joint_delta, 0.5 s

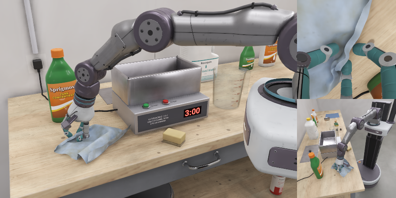R joints 5 83 47 30 21, 627 -50 19, 34 -3 -94, 84 -43 32, 21, tips 0 -18 123, 14 8 122, -15 9 123. Torso joints 801. Camera 165 571 461, 31 -86 -40, -94 -34 -1

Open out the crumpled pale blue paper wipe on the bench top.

R499466509552475529t500486500i513507501m488507501
